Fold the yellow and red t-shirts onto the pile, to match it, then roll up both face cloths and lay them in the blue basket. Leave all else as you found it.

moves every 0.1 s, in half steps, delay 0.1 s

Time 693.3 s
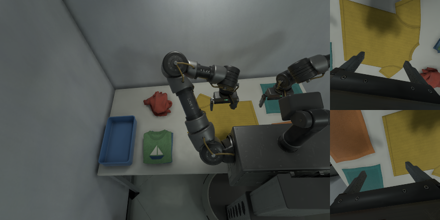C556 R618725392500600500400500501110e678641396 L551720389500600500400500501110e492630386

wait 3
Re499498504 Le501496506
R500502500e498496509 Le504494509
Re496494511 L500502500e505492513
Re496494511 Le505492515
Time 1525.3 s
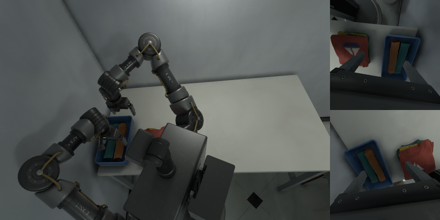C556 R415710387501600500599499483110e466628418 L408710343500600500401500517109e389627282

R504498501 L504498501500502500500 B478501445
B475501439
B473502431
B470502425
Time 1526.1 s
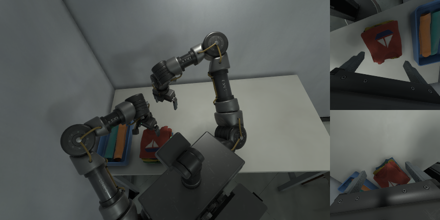C556 R479710395500600499584500446110e534628406 L455710357500600500416500555109e412627308

B465503416
B466503417
B467503419
B469503424
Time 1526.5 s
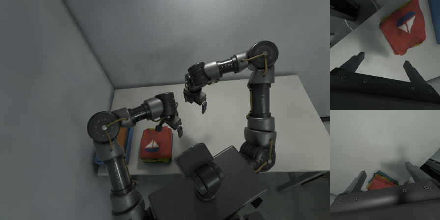C556 R518710387500600499568500427110e574628384 L485710357500600500432500573109e432627319

B471502429
B474502436
B477502443
R496500501 B479502449
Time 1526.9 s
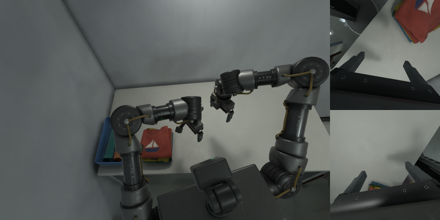C556 R547710374500600500552500415110e603628358 L509710350500600500448500586109e450627325

B482501457
L498500500 B486501467
R496500501 B491501475
B494501484
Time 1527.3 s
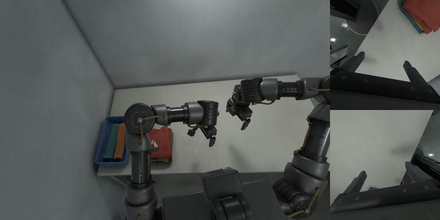C556 R563709363500600500542500409110e617628340 L522710344500600500458500591109e462626326

R495502503500498500500 L496502503
hold
hold
hold
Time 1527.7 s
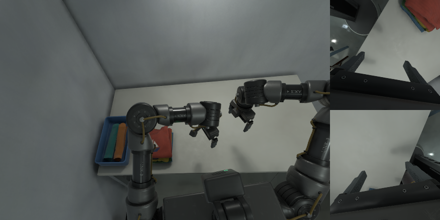C556 R564710362500600500541500409110e620628336 L523710344500600500460500592109e464627326

hold
B500500500
hold
hold
hold
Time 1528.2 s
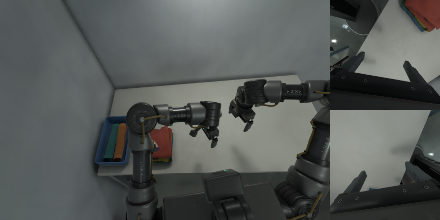C556 R564710362500600500541500409110e620628336 L523710344500600500460500592109e464627326

hold
hold
hold
hold
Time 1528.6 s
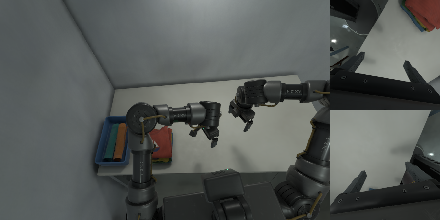C556 R564710362500600500541500409110e620628336 L523710344500600500460500592109e464627326

hold
hold
hold
hold
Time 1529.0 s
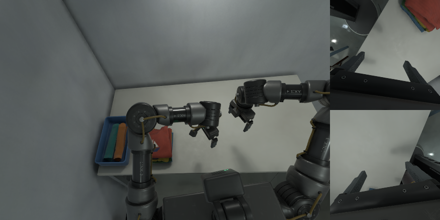C556 R564710362500600500541500409110e620628336 L523710344500600500460500592109e464627326

done
